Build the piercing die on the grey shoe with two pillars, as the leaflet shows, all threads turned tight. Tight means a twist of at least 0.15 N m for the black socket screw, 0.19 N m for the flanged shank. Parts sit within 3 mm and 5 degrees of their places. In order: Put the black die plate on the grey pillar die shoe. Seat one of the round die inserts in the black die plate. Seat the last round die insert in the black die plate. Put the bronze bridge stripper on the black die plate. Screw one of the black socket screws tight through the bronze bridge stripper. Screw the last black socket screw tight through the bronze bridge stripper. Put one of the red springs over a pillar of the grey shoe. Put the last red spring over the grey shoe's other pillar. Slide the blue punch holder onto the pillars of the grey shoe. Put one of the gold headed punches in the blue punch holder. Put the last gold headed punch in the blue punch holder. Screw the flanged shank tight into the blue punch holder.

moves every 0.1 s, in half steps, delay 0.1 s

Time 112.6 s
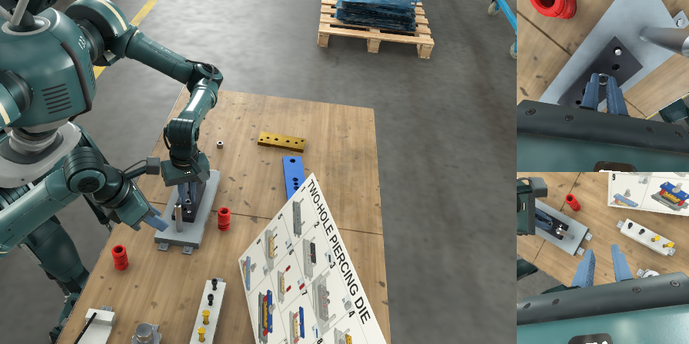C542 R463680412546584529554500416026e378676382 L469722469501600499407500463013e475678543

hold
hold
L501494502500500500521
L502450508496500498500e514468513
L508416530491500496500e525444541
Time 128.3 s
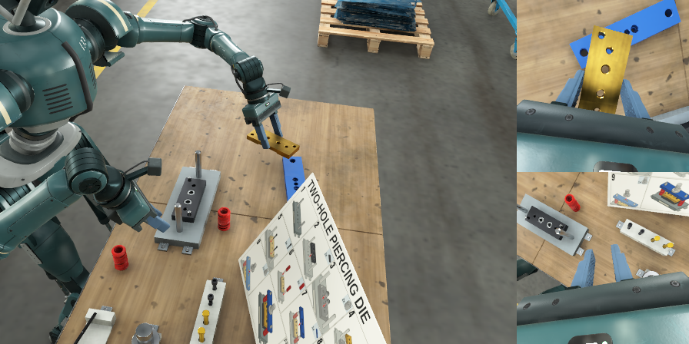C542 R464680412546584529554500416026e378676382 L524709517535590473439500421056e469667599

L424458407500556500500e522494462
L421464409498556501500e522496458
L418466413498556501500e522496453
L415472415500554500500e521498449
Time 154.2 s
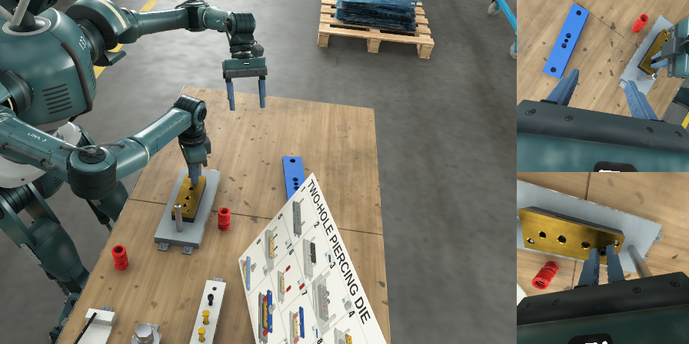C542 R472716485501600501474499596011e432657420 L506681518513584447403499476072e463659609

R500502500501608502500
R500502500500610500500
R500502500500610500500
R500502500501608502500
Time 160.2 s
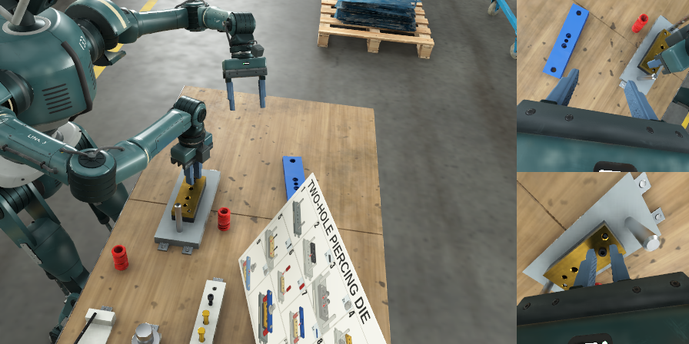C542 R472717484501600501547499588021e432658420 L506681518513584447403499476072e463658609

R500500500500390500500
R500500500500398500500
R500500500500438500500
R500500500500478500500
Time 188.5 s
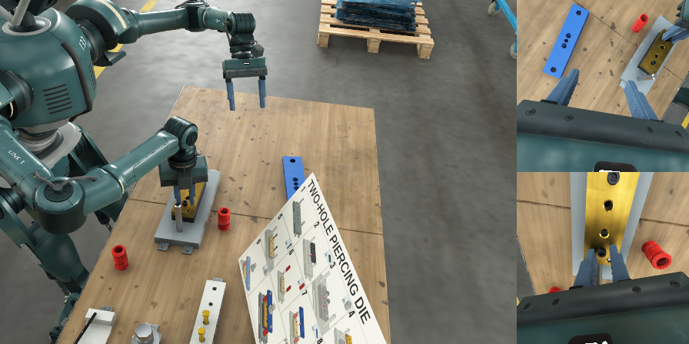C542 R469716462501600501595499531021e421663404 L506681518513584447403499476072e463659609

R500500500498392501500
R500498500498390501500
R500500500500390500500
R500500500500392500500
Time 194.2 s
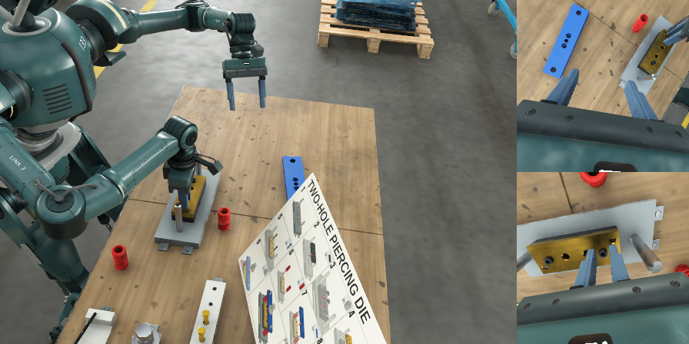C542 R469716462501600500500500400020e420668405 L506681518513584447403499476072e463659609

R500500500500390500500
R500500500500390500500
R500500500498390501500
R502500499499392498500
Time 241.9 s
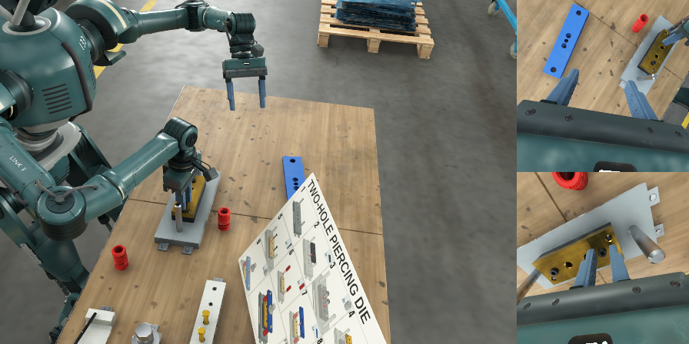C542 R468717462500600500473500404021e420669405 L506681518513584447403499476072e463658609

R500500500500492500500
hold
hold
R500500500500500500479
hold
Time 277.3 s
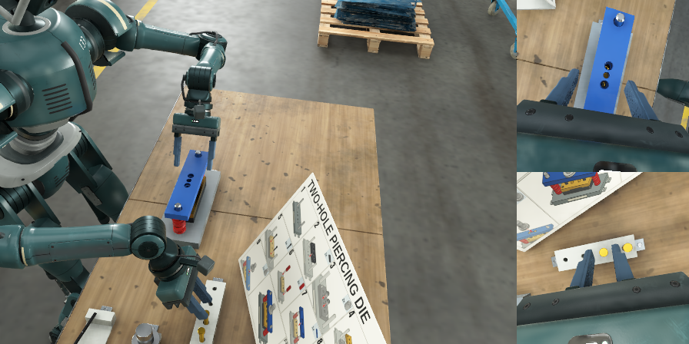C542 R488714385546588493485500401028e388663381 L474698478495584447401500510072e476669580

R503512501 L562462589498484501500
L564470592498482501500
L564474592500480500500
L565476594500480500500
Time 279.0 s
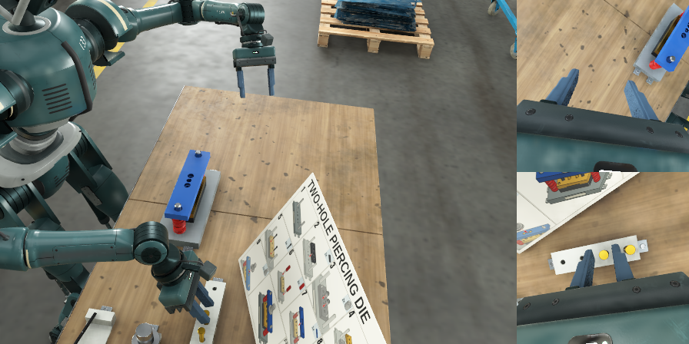C542 R489717385546588493485500401028e389664381 L512681534513584447403500476072e456657616

hold
hold
hold
hold
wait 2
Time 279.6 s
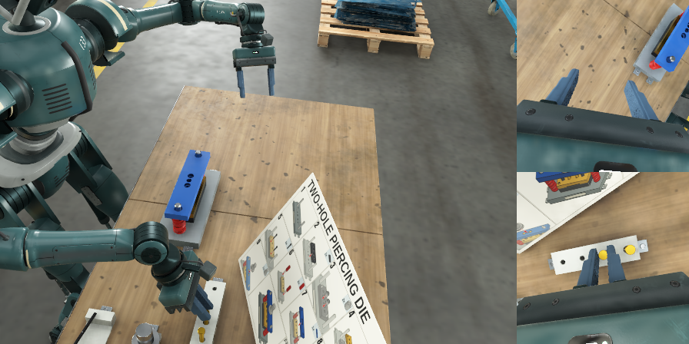C542 R489717385546588493485500401013e389664381 L512681534513583447403500476072e456657616

hold
R500480500
R499460503
R498448517500496500500
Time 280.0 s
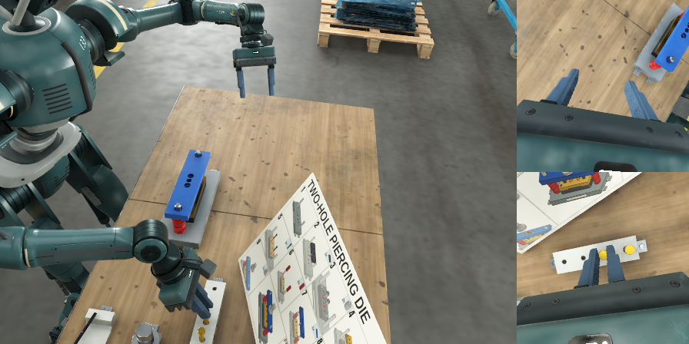C542 R489714385546588493485500401013e389663381 L512681534513584447403500476072e456657616

R494444538500492500500
R489444566500488500500e500472496
R483446592500482500500e503476498 Le498492504
R481454605500478500500e507482501
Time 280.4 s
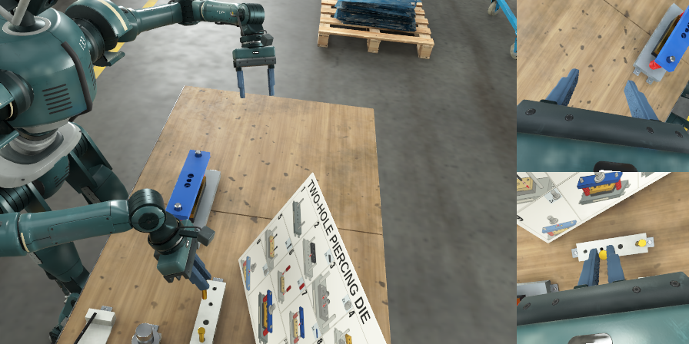C542 R487702396547588496493500400013e388658380 L512681534513584447403500476072e456657616

R481458612500474500500e514486504
R481466612501474502500
R482468614503472501500
R480472615502472499500
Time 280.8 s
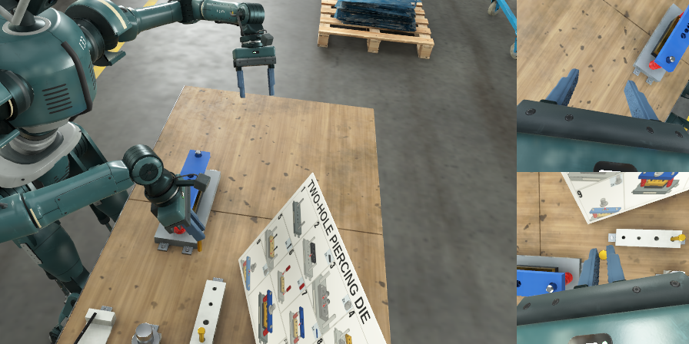C542 R482694421546589505512500401013e391655381 L512681534513583447403500476072e456656617

R479476616500472500500
R479480616500472500500
R479482618501472502500
R479486618503474501500
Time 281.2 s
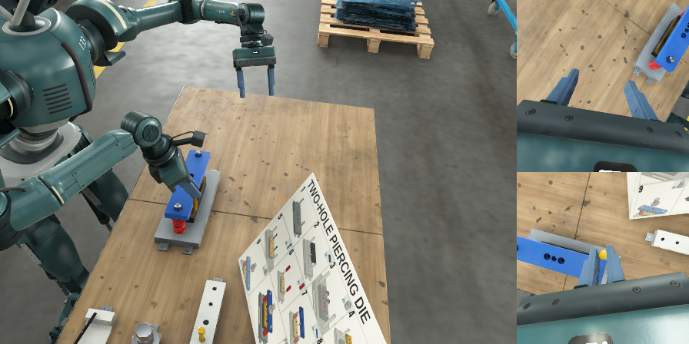C542 R477689447544588515533499406013e400654385 L512681534513584447403500476072e456656617

R479492616502476499500e553492537
R479502609500480500500 Le500502500
R481512596500484500500
R487526565500490500500
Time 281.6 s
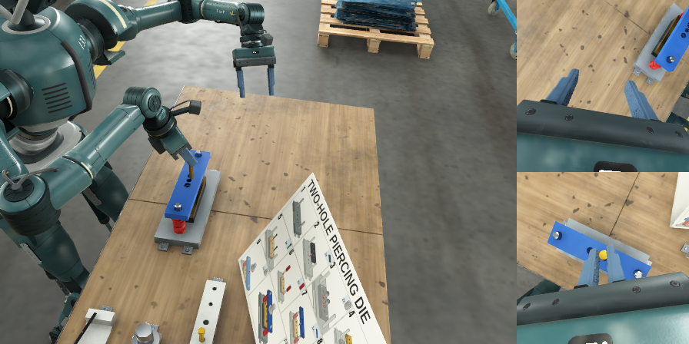C542 R473688472541589522549500413013e412653394 L512682534513584447403500476072e456655617

R495528532502494499500
R497520511
L500500500
R500500500
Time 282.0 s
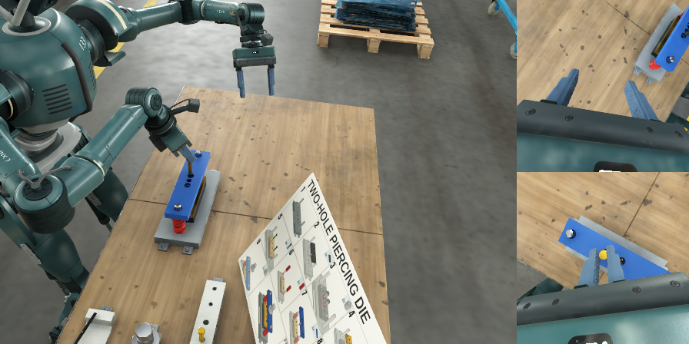C542 R471693478540588525552500415013e417656398 L512681534513583447403500476072e456656617

hold
hold
R502504499
R503508501
R501510502
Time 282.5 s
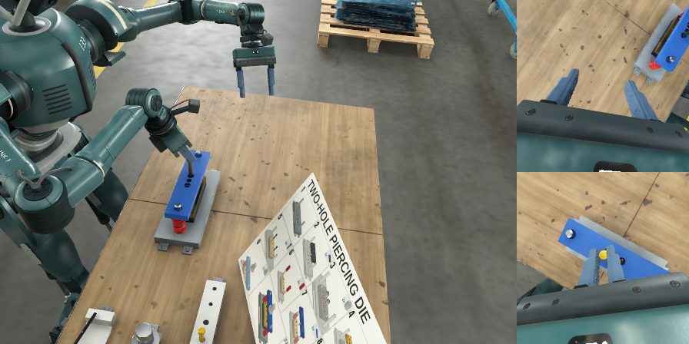C542 R472693478540588525552500415013e417657398 L512681534513583447403500476072e456656617

R501510502e501498502
R500510500
R500510500
R500512500
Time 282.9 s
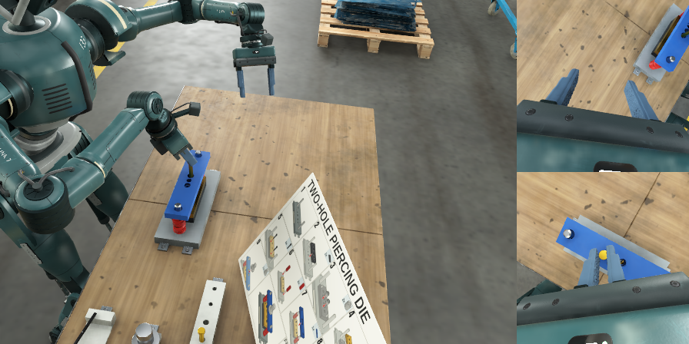C542 R472696478540588525552500415013e417657398 L512681534513583447403500476072e456656617

R500512500
R500512500
R500510500
R500510500
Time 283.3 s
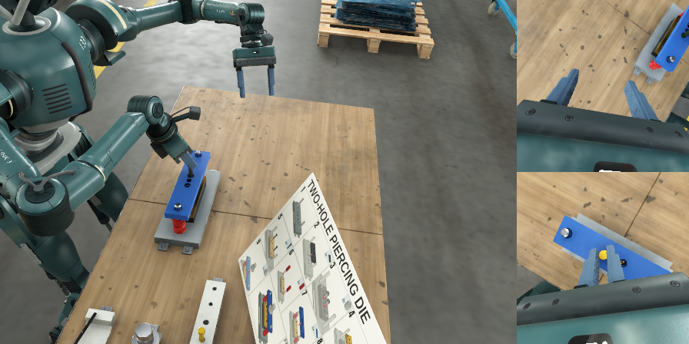C542 R472698479540588525552500415013e416658398 L512681534513584447403500476072e456656617

R500510500
R500510500
R500510500
R500510500
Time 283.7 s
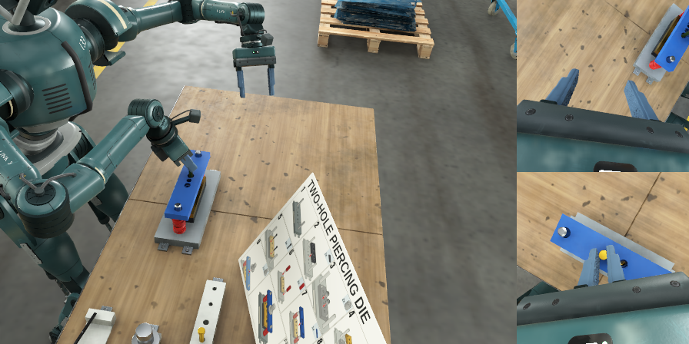C542 R472700479540588525552500415013e416660398 L512681534513583447403500476072e456656617

R500510500
R500510500
R500510500
R500510500
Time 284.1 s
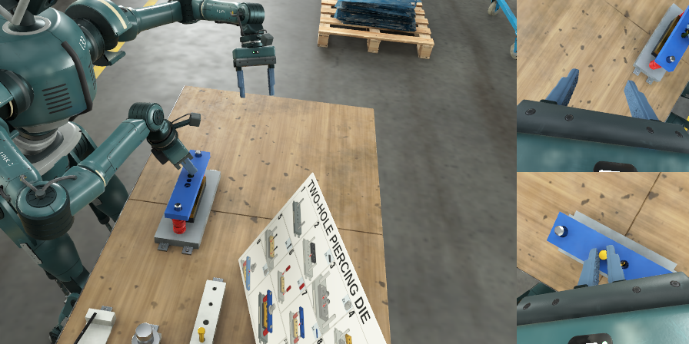C542 R472703478540588525552500415013e416661398 L512681534513583447403500476072e456656617

R500510500
R500512500
R500510500
R500506500
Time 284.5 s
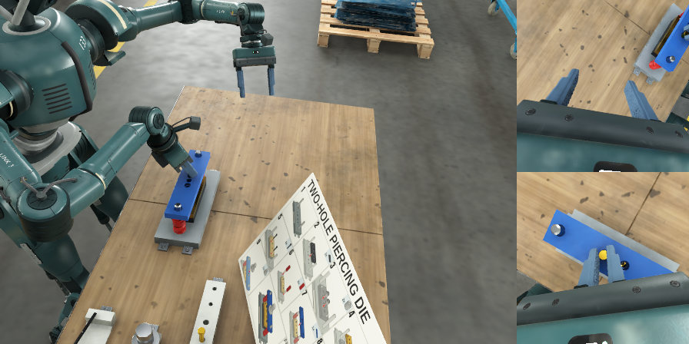C542 R472705478540588525552500415013e416662398 L512681534513583447403500476072e456656617

hold
hold
hold
R500500500500500500515
hold
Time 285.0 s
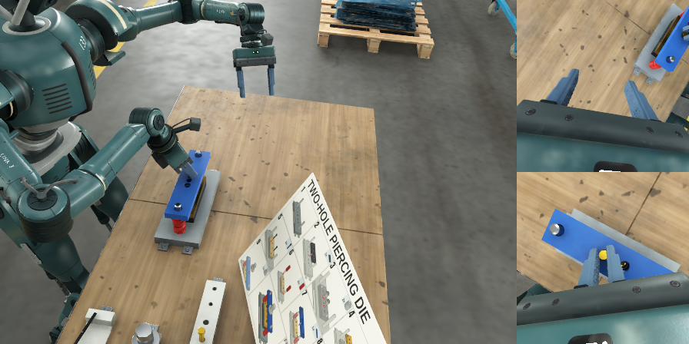C542 R472706478540588525552500415013e416663398 L512681534513583447403500476072e456656617

hold
R500498500
R501486493500502500500
R501472481
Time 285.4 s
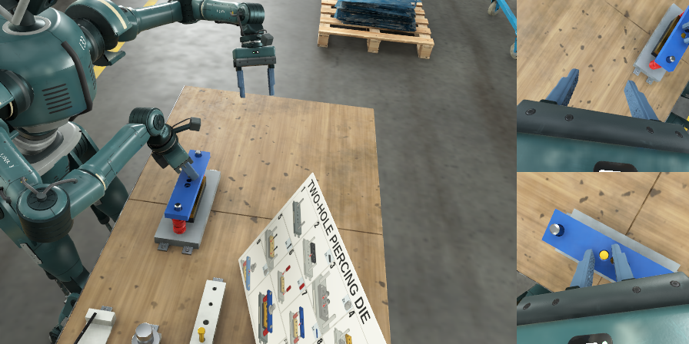C542 R472705478540588525552500415028e416663398 L512681534513583447403500476072e456656617

R505472451500506500500
R508476422500512500500
R511480397500516500500
R511482386500520500500
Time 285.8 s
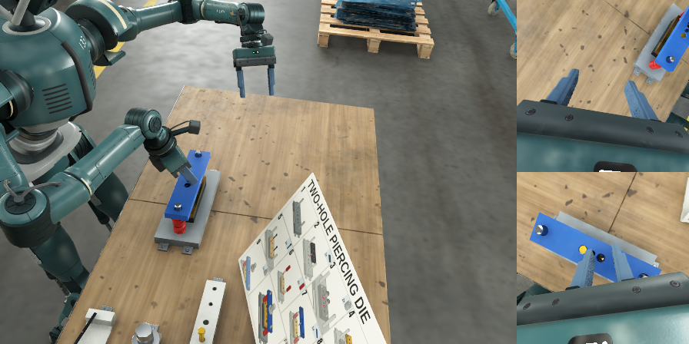C542 R473699465542588522546500411028e410659393 L512681534513583447403500476072e456656617

R512488380500524500500e434486457
R511492378498526501500e438486464
R511494378498526501500e445486472
R512494380498528501500
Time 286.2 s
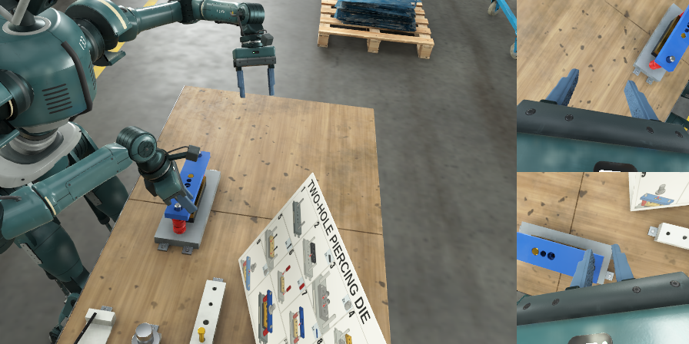C542 R476697439545588514529500404028e396657383 L512681534513583447403500476072e456656617

R513496377500528500500
R512500380500528500500
R511504378498528501500
R512506380498526501500
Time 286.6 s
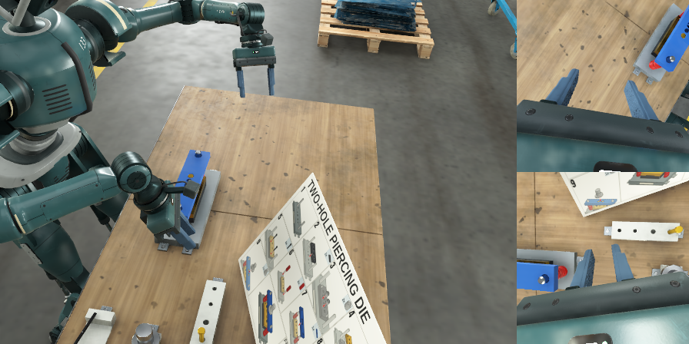C542 R478696411546589504508500400028e385656379 L512681534513583447403500476072e456656617

R515510381500524500500
R514514384499522498500
R514524395497518499500
R516532410498514501500
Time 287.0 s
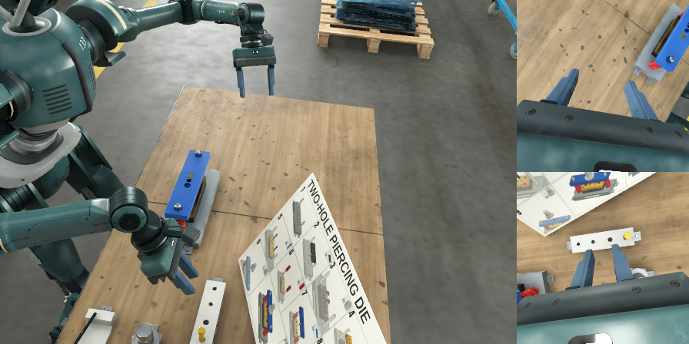C542 R481699385546588496490500400028e382656378 L512681534513583447403500476072e456656617

R514536448500508500500
R511536480
R506522494
R502506499
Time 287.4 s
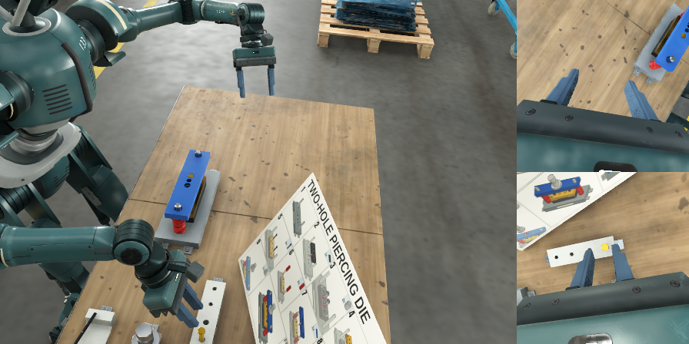C542 R484706375546589494486500401028e384659379 L512681534513583447403500476072e456656617

hold
hold
R504518500498502501500
R509534500497502499500e509506504
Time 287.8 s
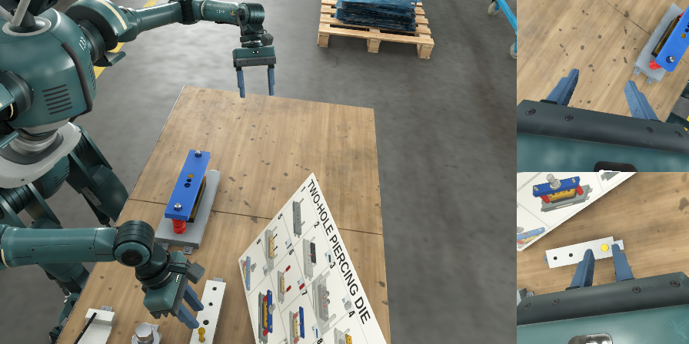C542 R484707375546588493485500401028e384659379 L512681534513583447403500476072e456656617

R512540500e512508505
R511538499
R506532499
R506522499
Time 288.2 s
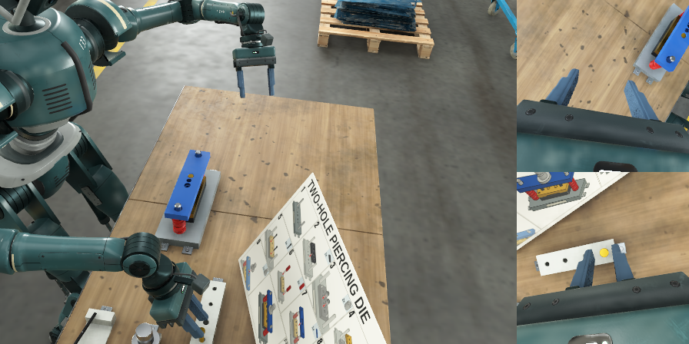C542 R487715375546588492485499401028e386661380 L512681534513584447403500476072e456656617

hold
R500502500
hold
R500500500
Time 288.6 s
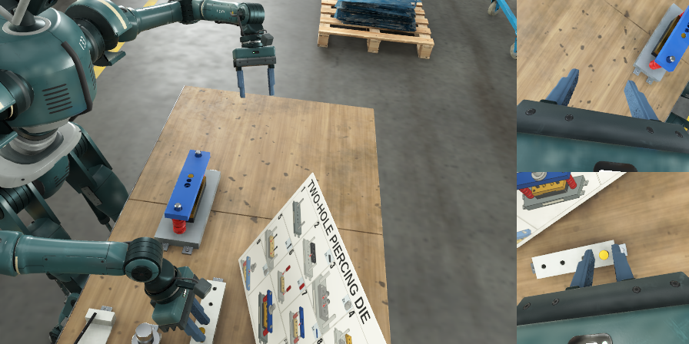C542 R487717375546588492485499401028e387662380 L512681534513583447403500476072e456656617

R500500500500500500472
hold
R502498499
hold
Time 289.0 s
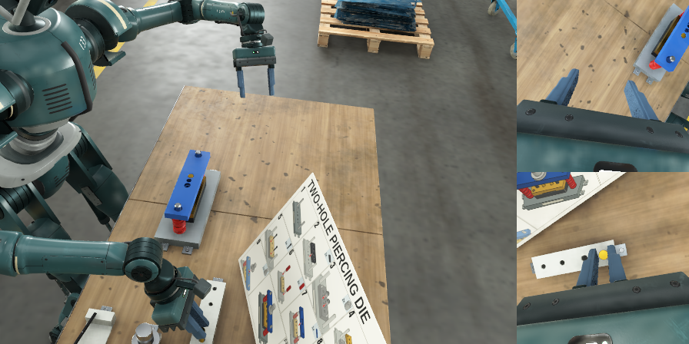C542 R487717375546588492485499401014e387663380 L512681534513583447403500476072e456656617

hold
hold
R500480500
R499460503
R497448518500498500500
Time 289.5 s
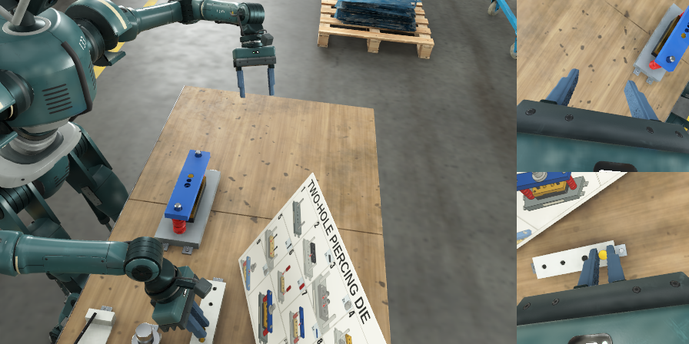C542 R487716375546588492485499401013e387662380 L512681534513584447403500476072e456656617

R494446538500496500500
R490444568500494500500
R483446592500492500500
R481452608500488500500
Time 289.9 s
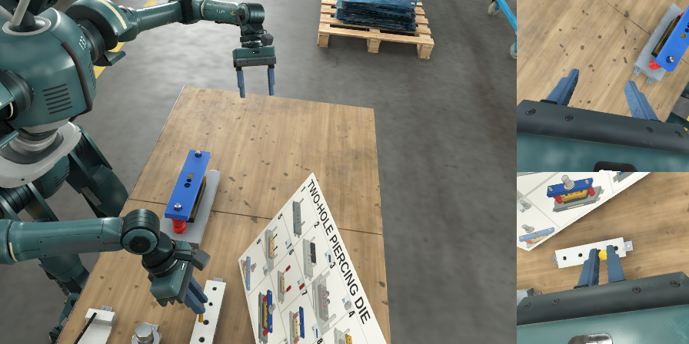C542 R486704383547588493487499401013e386658379 L512681534513584447403500476072e456656617

R480460610503486501500
R482466614503486501500
R481470617501486502500e525482507
R481472617501486502500
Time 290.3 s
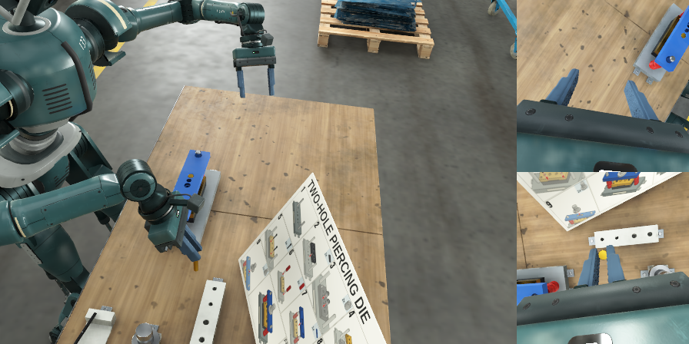C542 R481694408547588498497499400013e387655379 L512681534513584447403500476072e456656617

R479476618503486501500
R479480618502486499500
R481482617500486500500
R481486617500486500500
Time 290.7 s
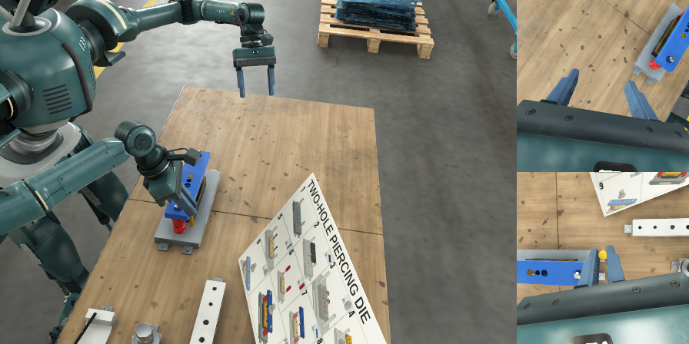C542 R477689434547588503508500400013e395653383 L512681534513584447403500476072e456656617

R479494618501486502500
R480502610503490501500
R484512597502492499500
R488524567500494500500
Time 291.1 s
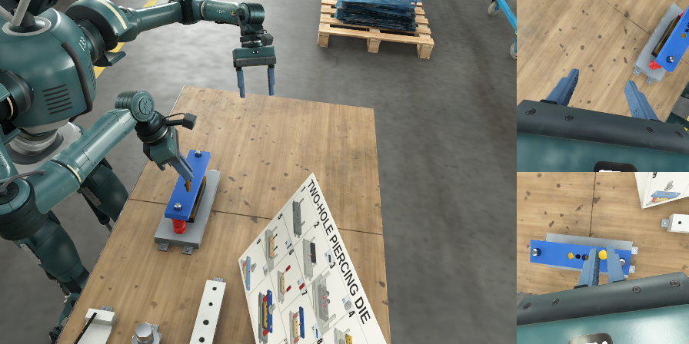C542 R472688459546588508517500401013e409652391 L512681534513584447403500476072e456656617

R493530536e520508519
R498520513
R499508503
hold
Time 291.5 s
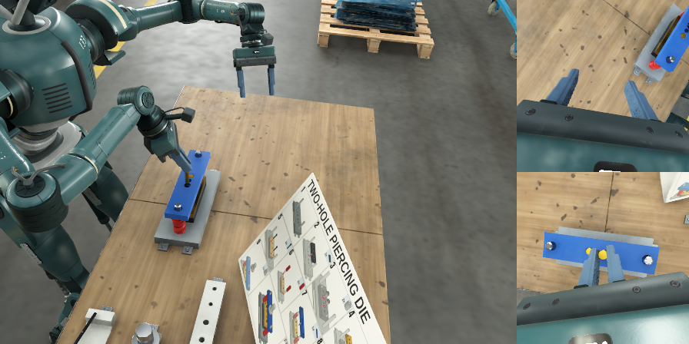C542 R471693469546588509519500402013e415653396 L512681534513583447403500476072e456655617

hold
hold
R499504498500498500500
R499508498
R500510500
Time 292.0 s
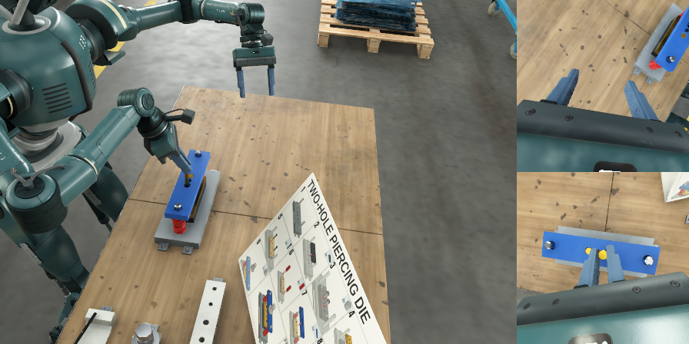C542 R471694469546588509520500402013e415654396 L512681534513583447403500476072e456656617

R500510500
R500510500
R500510500
R500512500
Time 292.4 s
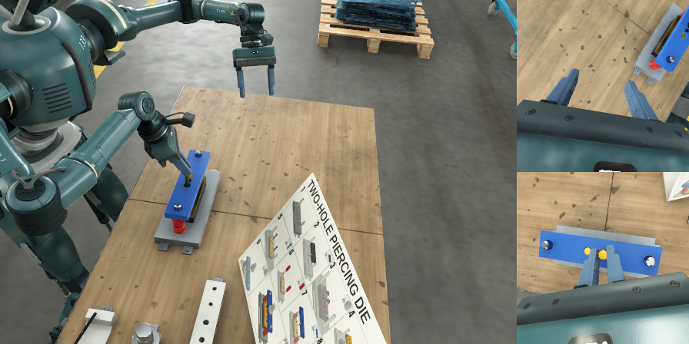C542 R471696469546588509520500402013e414655396 L512681534513583447403500476072e456656617

R500510500
R500510500
R500510500
R500510500
